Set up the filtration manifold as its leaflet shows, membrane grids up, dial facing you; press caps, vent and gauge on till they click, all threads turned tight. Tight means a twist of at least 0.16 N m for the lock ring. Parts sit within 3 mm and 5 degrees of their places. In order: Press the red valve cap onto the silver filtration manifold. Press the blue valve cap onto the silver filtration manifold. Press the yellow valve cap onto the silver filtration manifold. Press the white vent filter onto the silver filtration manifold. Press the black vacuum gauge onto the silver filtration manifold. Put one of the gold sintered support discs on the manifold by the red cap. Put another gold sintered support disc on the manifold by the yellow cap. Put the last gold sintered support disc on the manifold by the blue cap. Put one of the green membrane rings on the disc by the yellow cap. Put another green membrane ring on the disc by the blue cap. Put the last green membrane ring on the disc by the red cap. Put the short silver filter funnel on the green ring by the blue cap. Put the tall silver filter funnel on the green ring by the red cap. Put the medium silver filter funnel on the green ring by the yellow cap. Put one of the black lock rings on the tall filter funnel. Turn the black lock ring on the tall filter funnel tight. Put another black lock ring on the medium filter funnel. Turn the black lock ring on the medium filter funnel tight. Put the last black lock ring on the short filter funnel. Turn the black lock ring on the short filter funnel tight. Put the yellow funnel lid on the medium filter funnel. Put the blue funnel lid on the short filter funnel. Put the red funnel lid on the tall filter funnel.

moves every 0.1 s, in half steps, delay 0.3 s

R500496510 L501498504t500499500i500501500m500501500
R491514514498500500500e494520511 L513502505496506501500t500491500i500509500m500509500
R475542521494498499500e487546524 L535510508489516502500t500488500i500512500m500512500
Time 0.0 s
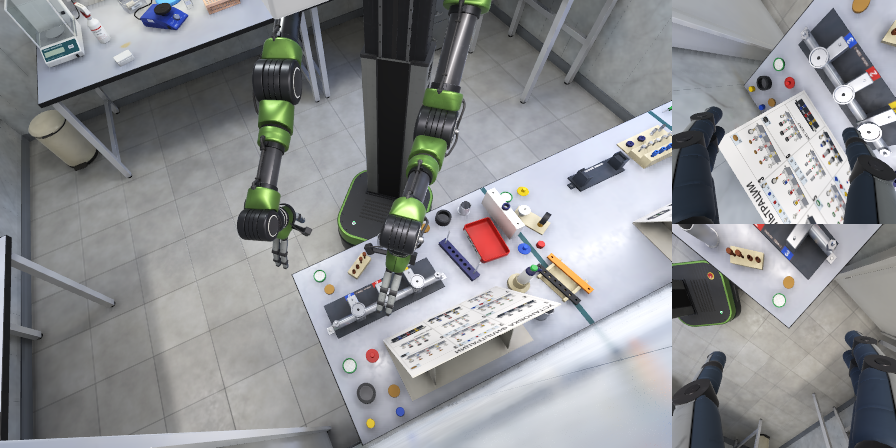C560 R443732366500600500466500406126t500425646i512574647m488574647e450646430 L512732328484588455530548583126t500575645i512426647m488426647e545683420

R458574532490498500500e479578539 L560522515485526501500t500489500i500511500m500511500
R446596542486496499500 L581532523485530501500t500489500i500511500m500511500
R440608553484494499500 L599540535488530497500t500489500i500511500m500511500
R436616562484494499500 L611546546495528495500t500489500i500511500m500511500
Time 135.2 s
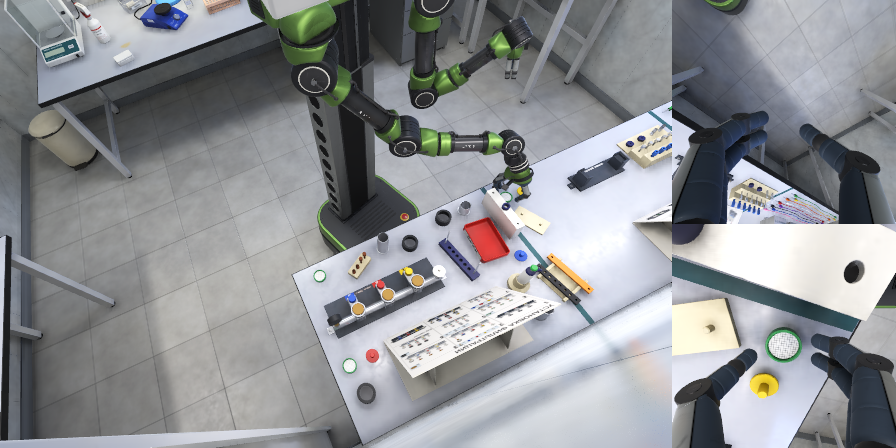C560 R628798438500600500427500568056t500463645i512536647m488536647e529727452 L642754550519598505530489595034t500526645i512475646m488475646e554749527

Rt500505500i500495500m500495500
Rt500505500i500495500m500495500
Rt500505500i500495500m500495500
Rt500502500i500495500m500498500
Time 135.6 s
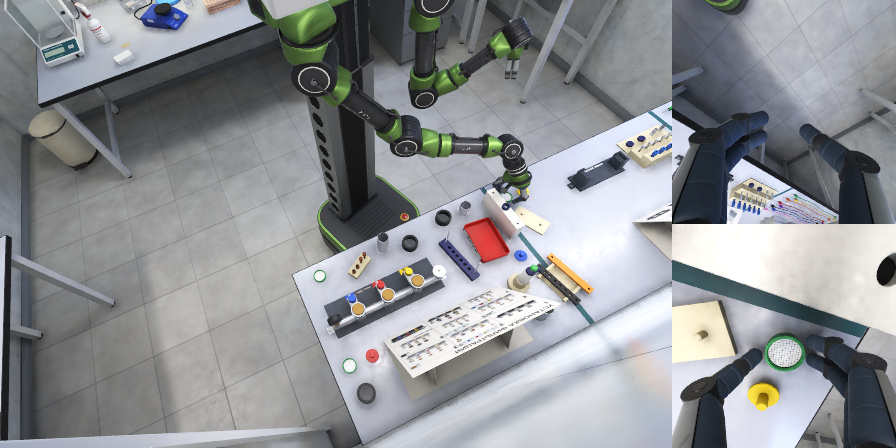C560 R628801438500600500427500568046t500468645i512531647m488531647e530726452 L642754550519598505530489595034t500526645i512475646m488475646e554749527

Rt500501500i500499500
Rt500504499i500497499m500496499
R498496502t500508498i500495498m500494498
R496480501500502500500t500510497i500493498m500492498
R496454499500506500500
R496420499500514500500
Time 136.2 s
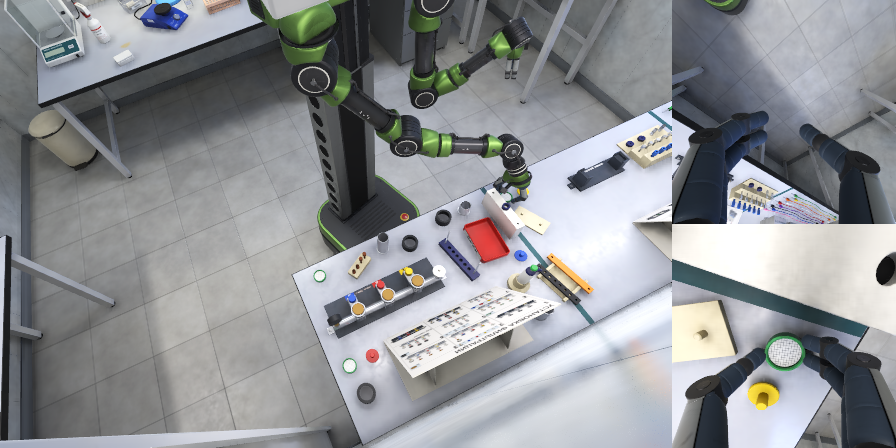C560 R628801438500600500427500568039t500472646i512527647m488528647e530726452 L642754550519598505530489595034t500526645i512475646m488475646e554749527

R493392494500520500500t500508498
R478378481500524500500
R459378463500526500500
R433396441500528500500
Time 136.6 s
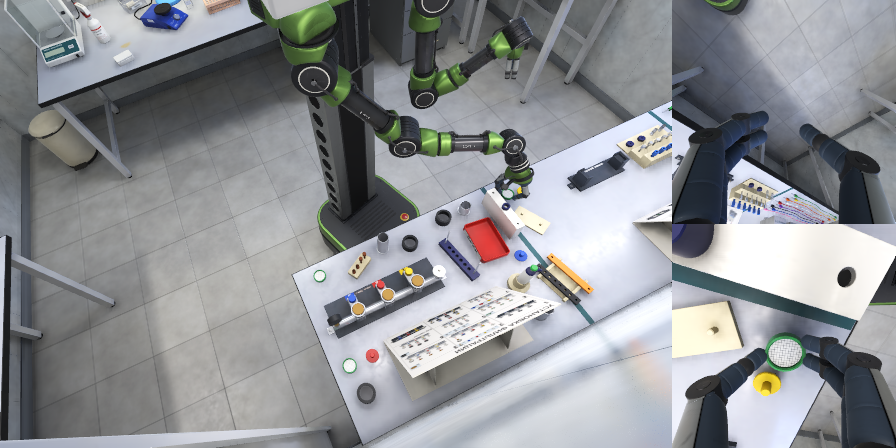C560 R628794438500600500429500571037t500473645i512527646m488527646e529727452 L642754550519598505530489595034t500526645i512475646m488475646e554749527

R414418422500528500500
R399442409500528502500
R392460401500528502500
R389474399500528502500
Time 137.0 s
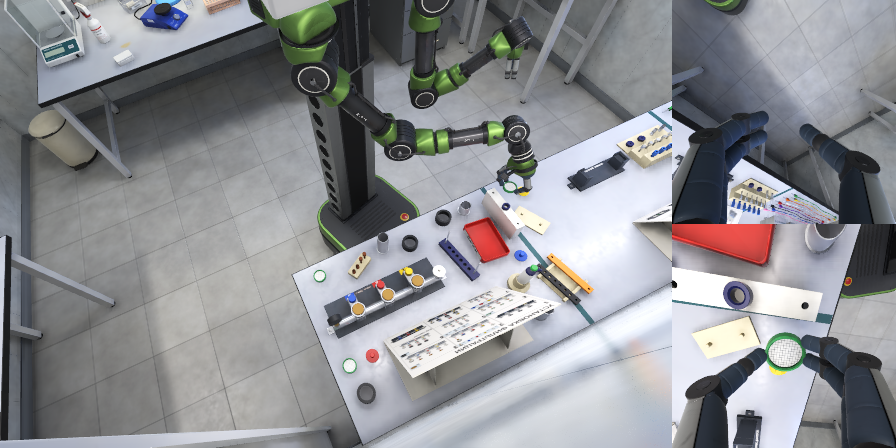C560 R622776432501600500440500580037t500473645i512527646m488527646e526730451 L642754550519598505530489595034t500526645i512475646m488475646e554749527

R389484397500530502500
R387490396500530502500
R387492396500528502500
R387494396500528502500
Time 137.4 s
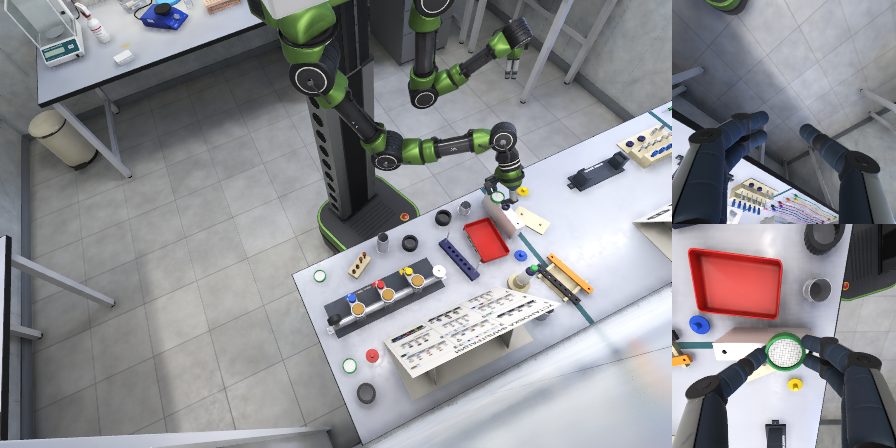C560 R606769417501600500453500588037t500473645i512527646m488527646e516736446 L642754550519598505530489595034t500526645i512475646m488475646e554749527

R387494396500528500500
R389496397500528500500
R389496399500528500500
R389496399500528502500
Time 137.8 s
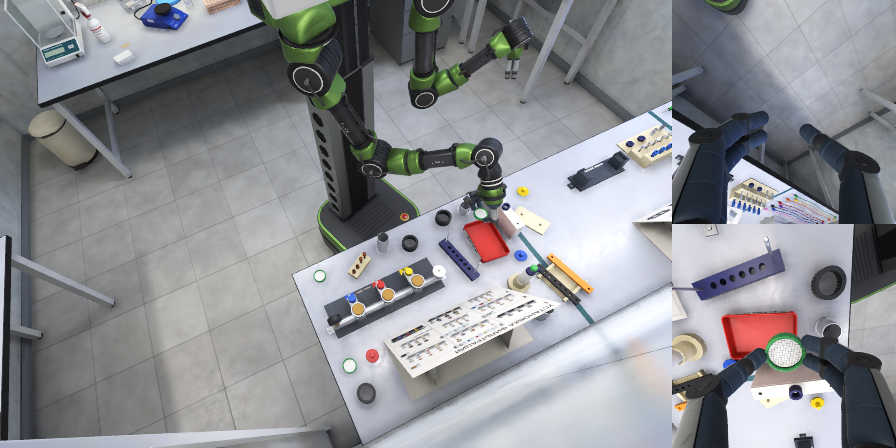C560 R589768401500600501467500594037t500473645i512527646m488527646e506741442 L642754550519598505530489595034t500526645i512475646m488475646e554749527

R387494396500528502500
R387494396500528502500
R387494396500528502500
R389494399498528502500
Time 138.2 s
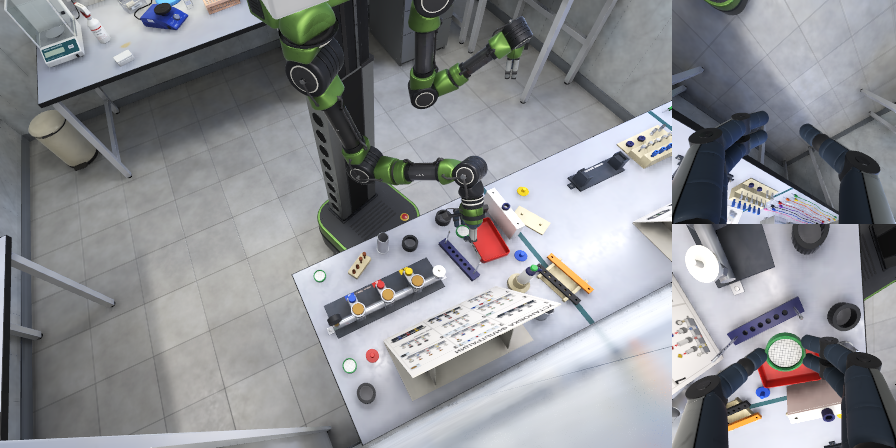C560 R572768385501600501481499598037t500473645i512527646m488527646e498743439 L642754550519598505530489595034t500526645i512475646m488475646e554749527

R389496399498528500500
R392500401498528500500
R397504406500528500500
R411516420500530502500
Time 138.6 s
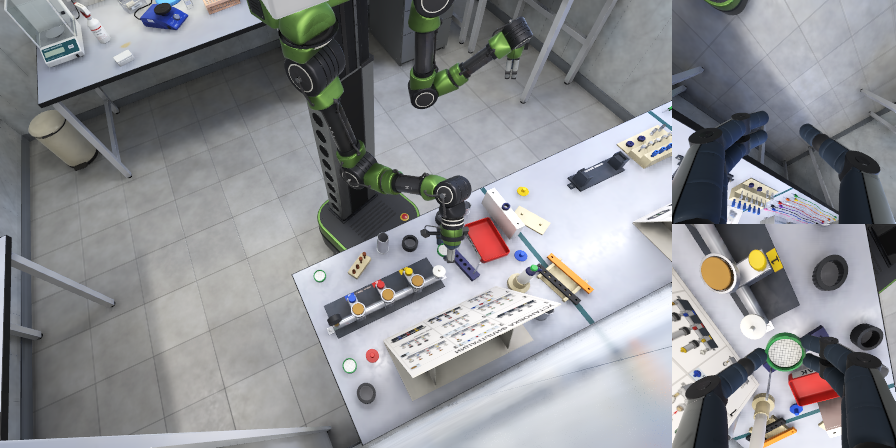C560 R555767369500600501496499600037t500473645i512527646m488527646e492744436 L642753550519598505530489595034t500526645i512475646m488475646e554749527

R428526436500528502500
R452534457500524502500
R471534475500518502500
R486524489498512500500
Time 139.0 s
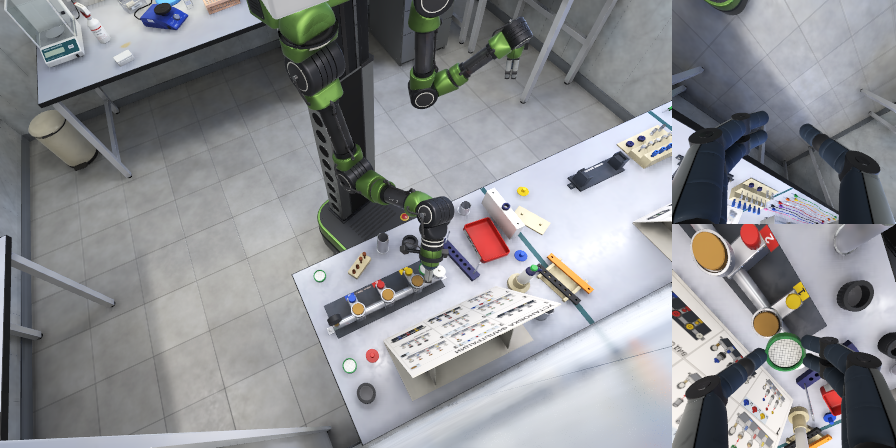C560 R540768354500600501512499599037t500473645i512527646m488527646e488744432 L642753549519598505530489595034t500526645i512475646m488475646e554749527

hold
hold
R498500502
hold
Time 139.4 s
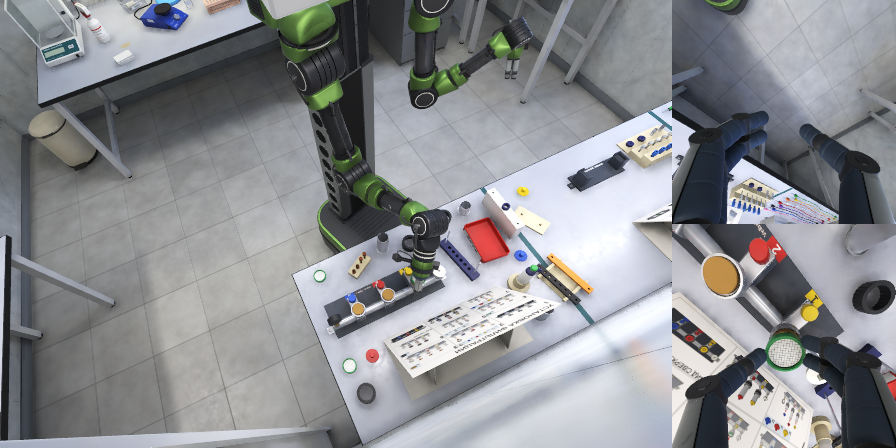C560 R535773350500600501521499598037t500473645i512527646m488527646e487744430 L642753549519598505530489595034t500526645i512475646m488475646e554749527

hold
R499508504
R499518504502500502500
R499524506
R499524504
R500518502
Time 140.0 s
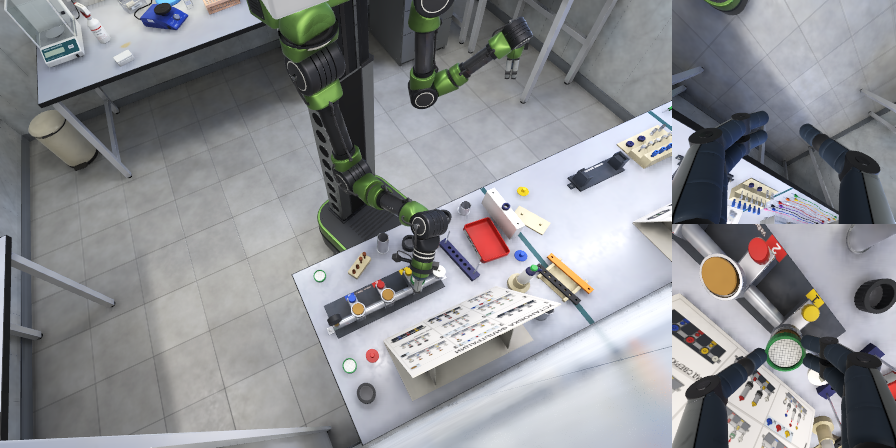C560 R535774350500600500522500598037t500473645i512527646m488527646e487745431 L642753549519598505530489595034t500526645i512475646m488475646e554749527

R500514500
hold
R498504502
hold
